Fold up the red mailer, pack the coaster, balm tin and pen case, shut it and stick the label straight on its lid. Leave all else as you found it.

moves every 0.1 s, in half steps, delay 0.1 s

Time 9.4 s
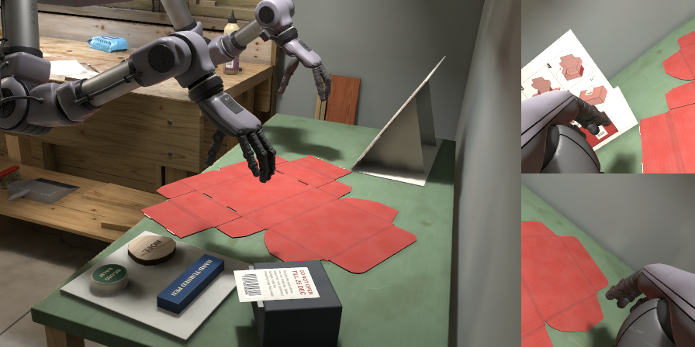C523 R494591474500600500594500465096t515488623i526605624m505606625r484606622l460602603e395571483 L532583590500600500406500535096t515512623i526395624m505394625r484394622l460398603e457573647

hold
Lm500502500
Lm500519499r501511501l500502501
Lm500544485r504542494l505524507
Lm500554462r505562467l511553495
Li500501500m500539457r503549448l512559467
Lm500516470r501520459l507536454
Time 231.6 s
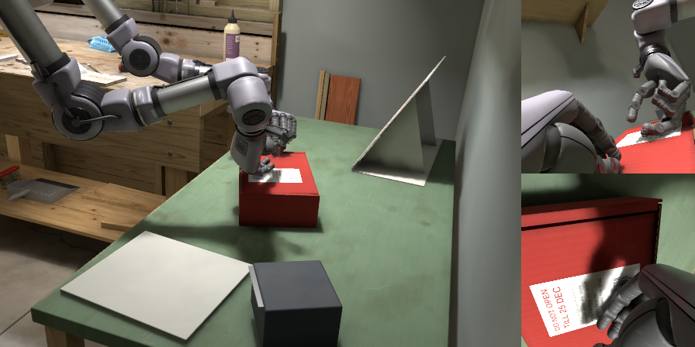C523 R512604519552535578448585496012t515532624i522561625m505558625r489540566l473538559e419572490 L514608544509568427457569559000t515456623i521446625m505450625r488458559l473461554e426565590

R529510501494510498500
R531508500494510498500m500505501
R531508500494510498500m500506501 Lr500500501l500500501
R533508501493512496500m500507501
R533506501493512496500m500507501
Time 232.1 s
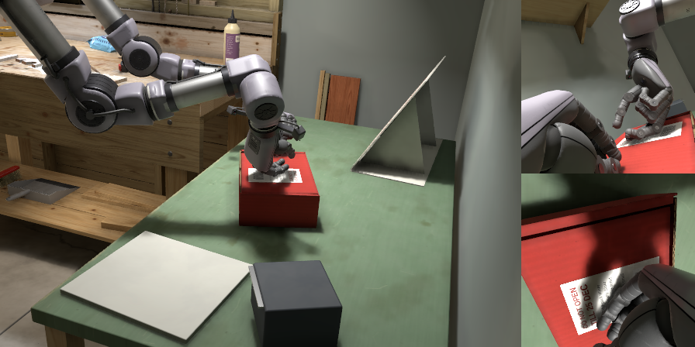C523 R521604518558541570446584496012t515532624i522561625m505558625r489540566l473538559e425569493 L514608544509568427457569559000t515456623i521446626m505450625r489459562l473462557e426565590

R532506502495512497500i500502500m500507501
R533508501495512497500i500501500m500507501
R533508501495512495500
R533508501493512494500
R533510501493510496500m500506502
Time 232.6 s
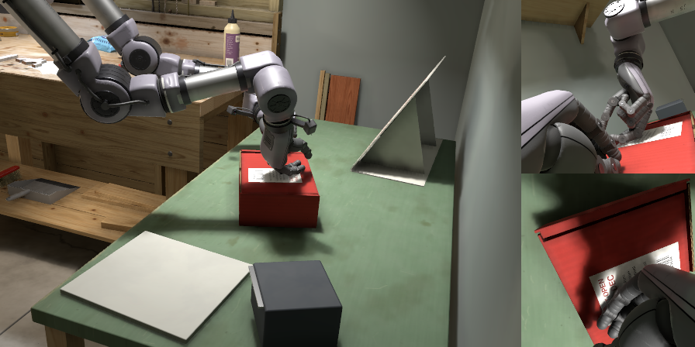C523 R530604518565545561446584496014t515532624i522562625m505561625r489540566l473538559e431565496 L514608544509568427457569559000t515456623i521446626m505450625r489459562l473462557e426565590

R533510501495510497500
R531510500495510495500
R520510501
R508510500499504496500
R500510500499502496500
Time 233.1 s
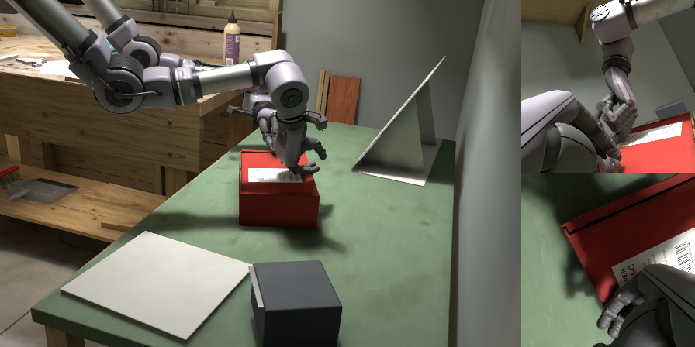C523 R536604518569547555446584497015t515532624i522562625m505562626r489540566l473538559e435561497 L514608544509568427457569559000t515456623i521446626m505450625r489459562l473462557e426565590

hold
Rm500504501
R498508499 L498506499
R497492497 L497484503
R490476491502498494500t500498500i500502500m500506500 L494462507t500497499
R472466472505492491500t500494500i500505500m500506499 L487452519t500505500i500497500m500495500r500500501l500500501
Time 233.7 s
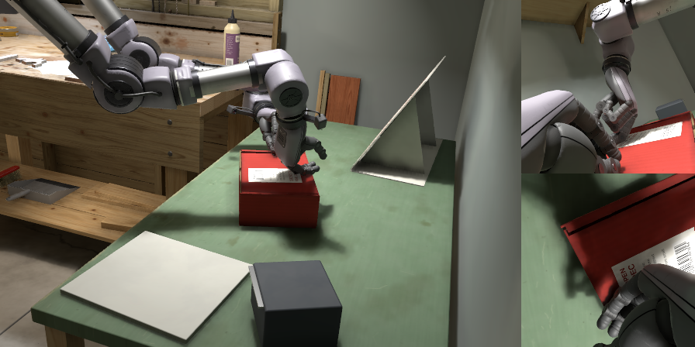C523 R536602518570546555447585496016t515532624i522562625m505565626r489540566l473538559e434562497 L513606545509568427457568559000t515456623i521446626m505452625r489459562l473462557e424567590

R451466452505488489500t500491500i501508500m500505499 L480458536t499518502i501488500m500485501r500501503l500500502
R434472439507484488500t500490500i501510500m500506500 L471468548t499527502i502477501m500473502r500501503l500501502
R427474431508482486500t500489500i501511500m500508500 L469470554t500523501i502482500m500480500l500501502
R425474426508482486500t500491500i501509500m500508500 L467470555i501487499m500484499r500500501
R426474428508482486500 L467472553
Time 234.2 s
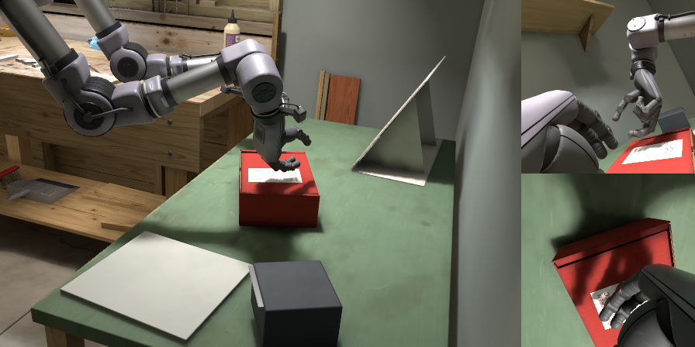C523 R522594505567537564456590495038t515521624i523574625m505574625r489540566l473538559e422572487 L508596555509569428457568559038t515480625i523427626m505428626r489460565l473463559e416571596

R425474426510480486500 L468472558
R423474426510480486500 L468472558m500499500
R422474427508480486500 L469472556
R427474433508480486500 L470474552
R453484458 L481484532
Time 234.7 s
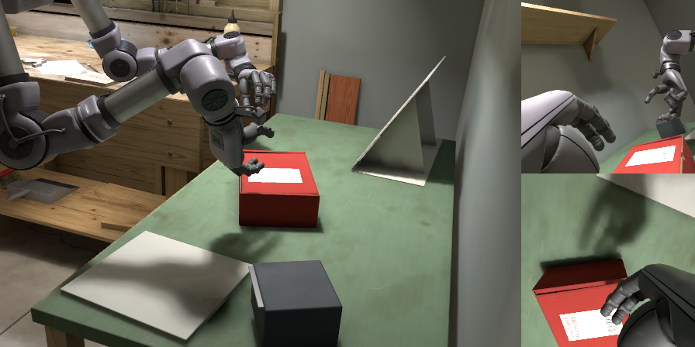C523 R500586485559523577470595495049t515515624i523579625m505579625r489540566l473538559e399575446 L498587571509569428457568559049t515485625i523421625m505421625r489460566l473463560e405572613

R484494483
R500498500502498499500
hold
hold
hold
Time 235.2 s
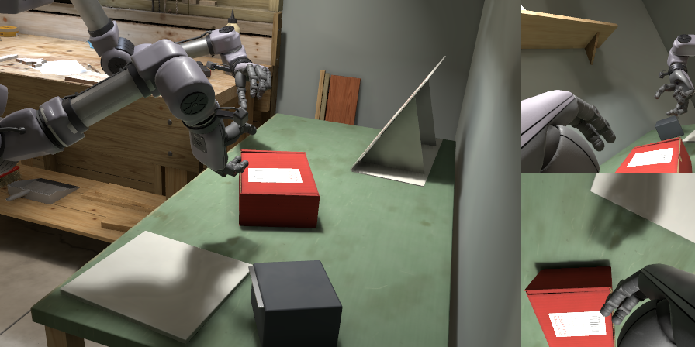C523 R496584482557519580472596496049t515515624i523579625m505579625r489540566l473538559e396573440 L497586574509568427457568559049t515485625i523421625m505421625r489460566l473463560e405572615

hold
hold
hold
hold
hold
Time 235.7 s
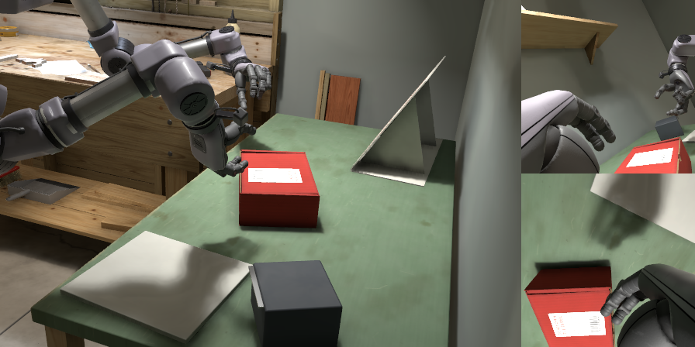C523 R496584482556519580472596496049t515515624i523579625m505579625r489540566l473538559e396573440 L497586574509568427457568559049t515485625i523421625m505421625r489460566l473463560e405572614

hold
hold
hold
hold
hold
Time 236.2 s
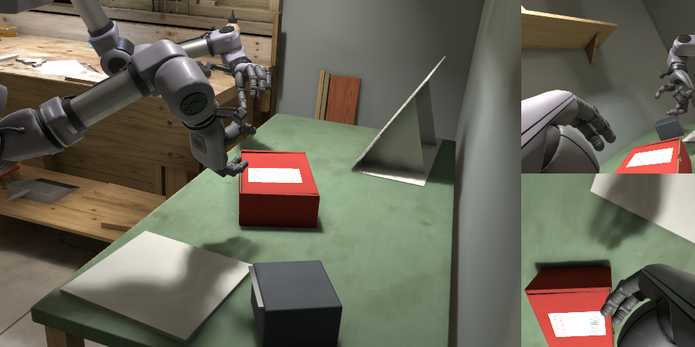C523 R496584482556519580472596496049t515515624i523579625m505579625r489540566l473538559e396573440 L497586574509568427457568559049t515485625i523421625m505421625r489460566l473463560e405572614

done
